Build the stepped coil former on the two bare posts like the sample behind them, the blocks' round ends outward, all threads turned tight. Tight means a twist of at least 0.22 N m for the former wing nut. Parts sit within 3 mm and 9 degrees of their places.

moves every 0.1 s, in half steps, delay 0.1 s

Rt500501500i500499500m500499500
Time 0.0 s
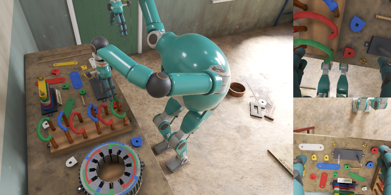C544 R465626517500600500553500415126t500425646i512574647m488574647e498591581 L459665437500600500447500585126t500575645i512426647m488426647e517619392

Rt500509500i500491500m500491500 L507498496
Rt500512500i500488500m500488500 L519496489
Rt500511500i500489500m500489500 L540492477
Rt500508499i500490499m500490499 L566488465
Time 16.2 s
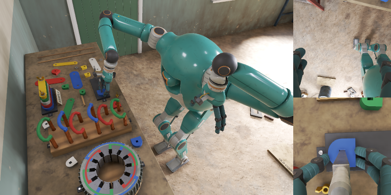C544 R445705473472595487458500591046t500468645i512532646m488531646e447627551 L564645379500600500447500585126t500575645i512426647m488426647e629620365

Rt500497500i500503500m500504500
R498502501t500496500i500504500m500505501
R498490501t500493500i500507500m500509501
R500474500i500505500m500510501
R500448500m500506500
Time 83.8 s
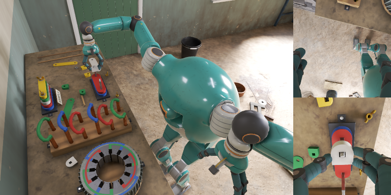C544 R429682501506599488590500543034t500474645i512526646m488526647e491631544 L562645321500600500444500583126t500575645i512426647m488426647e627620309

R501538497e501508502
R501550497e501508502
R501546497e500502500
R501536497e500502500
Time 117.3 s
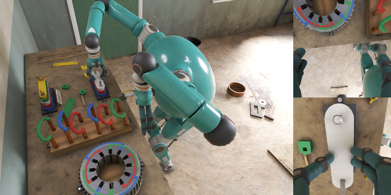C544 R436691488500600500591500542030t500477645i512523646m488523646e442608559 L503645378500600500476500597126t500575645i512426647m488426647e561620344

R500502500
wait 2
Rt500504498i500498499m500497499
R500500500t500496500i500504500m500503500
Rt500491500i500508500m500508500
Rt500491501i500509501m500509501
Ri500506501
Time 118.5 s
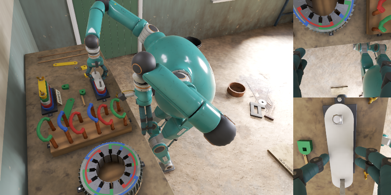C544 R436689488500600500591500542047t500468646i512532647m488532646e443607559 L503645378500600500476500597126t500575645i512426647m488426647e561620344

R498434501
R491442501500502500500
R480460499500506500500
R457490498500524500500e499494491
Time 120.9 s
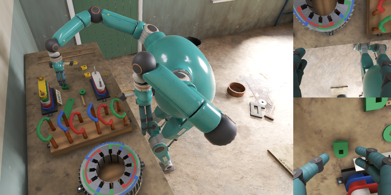C544 R384700488500600500527500404047t500468646i512532647m488532646e434618539 L503645378500600500476500597126t500575645i512426647m488426647e561620344

R502542503500498500500
R501536502
R500528500
R500516500
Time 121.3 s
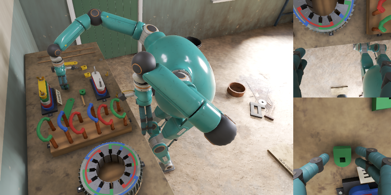C544 R384707488500600500527500404047t500468646i512532647m488532646e432621539 L503645378500600500476500597126t500575645i512426647m488426647e561620344

R500506500
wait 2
Rt500505500i500494500m500495501
R500502500
Rt500505500i500494500m500495500
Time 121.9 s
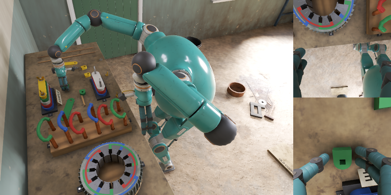C544 R384708488500600500527500404043t500470646i512529647m488530647e432622539 L503645378500600500476500597126t500575645i512426647m488426647e561620344

Rt500506500i500494500m500494500
Rt500506500i500494500m500494500
Rt500506500i500494500m500494500
Rt500501500i500499500m500497500
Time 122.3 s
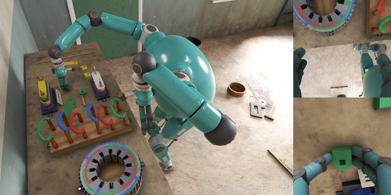C544 R384708488500600500527500404031t500475646i512523647m488524647e432622539 L503645378500600500476500597126t500575645i512426647m488426647e561620344

Rt500507498i500494498m500495498
Rt500513495i500490496m500490496
R500498500t500518493i500486495m500487495
R500488500m500488496
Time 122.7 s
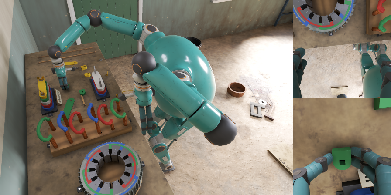C544 R384708488500600500527500404029t500477646i512522647m488522646e432622539 L503645378500600500476500597126t500575645i512426647m488426647e561620344

R502474499t500517494
R511458495500496500500m500487496
R525444490500486500500
R551438482500466500500
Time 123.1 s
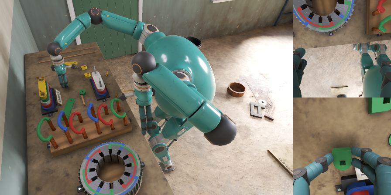C544 R386700487500600500532500405029t500477645i512522647m488522646e434617540 L503645378500600500476500597126t500575645i512426647m488426647e561620344

R571442473500444500500
R579444470500430500500
R576448470500422500500e518462509
R571452473500420500500
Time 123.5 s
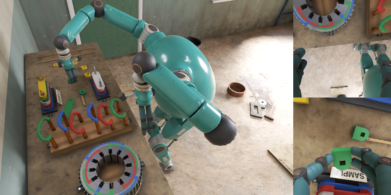C544 R402688481500600500572500431029t500477645i512522647m488522646e438609544 L503645378500600500476500597126t500575645i512426647m488426647e561620344

R570454474502420499500
R569454473500420500500
R569458473500422500500
R577462472500422500500
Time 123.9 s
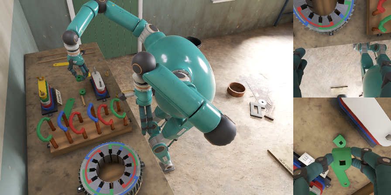C544 R417678475499600500599501483029t500477645i512522647m488522646e440604545 L503645378500600500476500597126t500575645i512426647m488426647e561620344

R585468469502422499500
R582480468502432499500e506482481
R575490471500446500500
R555496477499466498500
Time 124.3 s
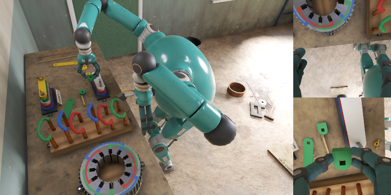C544 R434673468499600500594501534029t500477645i512522647m488522646e442600542 L503645378500600500476500597126t500575645i512426647m488426647e561620344

R534502486499482498500
R515502494
R504500499500498500500
R500500500
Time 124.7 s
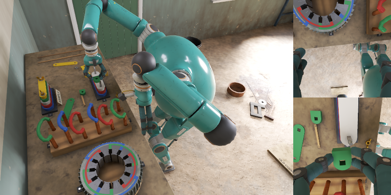C544 R439673467500600500591501542029t500477645i512522647m488522646e442600540 L503645378500600500476500597126t500575645i512426647m488426647e561620344

hold
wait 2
R503502515500502500500
R507504532500504500500
R507504539500504500500
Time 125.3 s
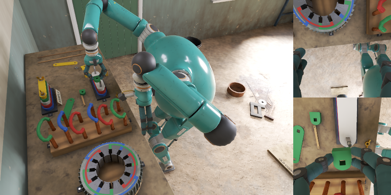C544 R440674470500600500592500540029t500477645i512522647m488522646e442600543 L503645377500600500476500597126t500575645i512426647m488426647e561620344

R508504536
R505512521502502499500
R502522506
R502528499
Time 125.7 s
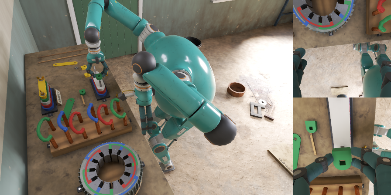C544 R441676475500600500592500539029t500477645i512522647m488522646e442601548 L503645378500600500476500597126t500575645i512426647m488426647e561620344

R500528500
R498522501
R500516500e499500496
R500508500
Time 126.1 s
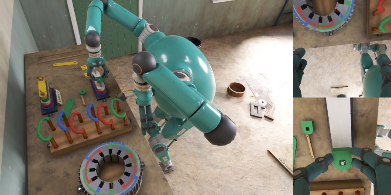C544 R441681475500600500592500539029t500477645i512522647m488522646e441603547 L503645378500600500476500597126t500575645i512426647m488426647e561620344

R500502500
hold
hold
R500510500
R502522499
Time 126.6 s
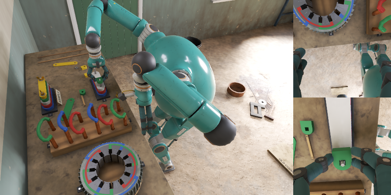C544 R441682475500600500592500539029t500477645i512522647m488522646e441603547 L503645378500600500476500597126t500575645i512426647m488426647e561620344

R502532499
R500534500
R500528500
R500520500
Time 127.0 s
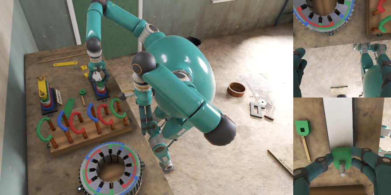C544 R441689475500600501592500539029t500477645i512522647m488522646e439606545 L503645378500600500476500597126t500575645i512426647m488426647e561620344

R500510500
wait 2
R500502500t500509497i500493498m500494498
R500500500t500499500i500499500m500499500
Rt500498500i500501500m500501500
Rt500498500i500503500m500503500
Rt500497500i500504500m500504500
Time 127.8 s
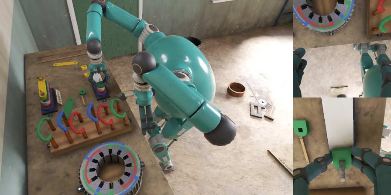C544 R441690475500600500592500539033t500474646i512524647m488524647e439607545 L503645378500600500476500597126t500575645i512426647m488426647e561620344

R500498500t500493500i500508500m500508500
R500486500m500506500
R500468500
R500442500
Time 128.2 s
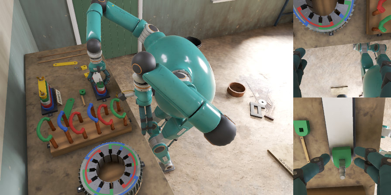C544 R441687475500600500592500539046t500468646i512531647m488531647e440605546 L503645378500600500476500597126t500575645i512426647m488426647e561620344

R497426499e521468513
R484434501
R463456503
R431484506500502500500
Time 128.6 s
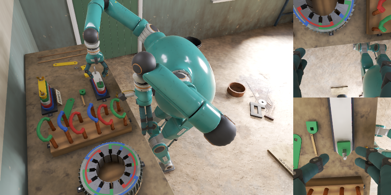C544 R437673475500600500592500539047t500467646i512532647m488531647e443601548 L504645378500600500476500597126t500575645i512426647m488426647e561620344

R409510509500504500500
R411546507500504500500
R423576504500504500500e475540485
R439592503498504501500e476542482
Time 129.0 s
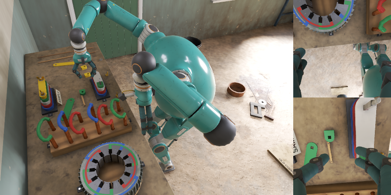C544 R419682476501600500593499536047t500467646i512532647m488531647e439608547 L503645378500600500476500597126t500575645i512426647m488426647e561620344

R452588504498504501500
R469566504
R479538502
R491516501
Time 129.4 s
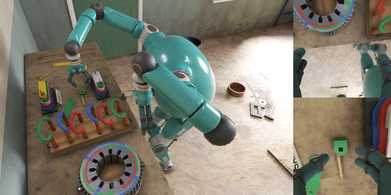C544 R411696477500600500594500535047t500467646i512532647m488531647e435615545 L503645378500600500476500597126t500575645i512426647m488426647e561620344

hold
hold
hold
R500514500
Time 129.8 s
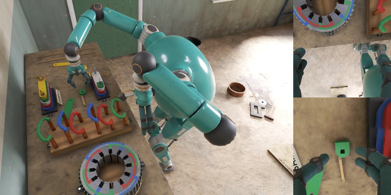C544 R411697477500600500594500535047t500467646i512532647m488531647e435616545 L503645378500600500476500597126t500575645i512426647m488426647e561620344

R501526502
R501538502
R499540503
R499536503
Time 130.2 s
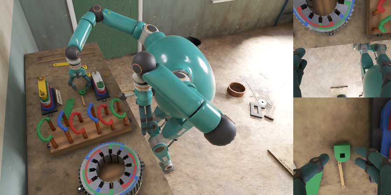C544 R411704478500600500594500535047t500467646i512532647m488531647e434619544 L503645378500600500476500597126t500575645i512426647m488426647e561620344

R500526500
R500516500
R500506500
hold
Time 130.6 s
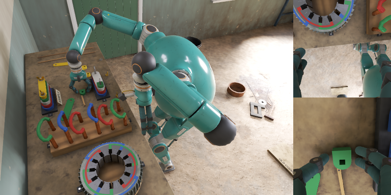C544 R411708478500600500594500535047t500467646i512532647m488531647e433621544 L503645378500600500476500597126t500575645i512426647m488426647e561620344

hold
R500500500t500505500i500495500m500495500
R500502500
Rt500505500i500495500m500495500
Rt500505500i500495500m500495500
Rt500505500i500495500m500495500
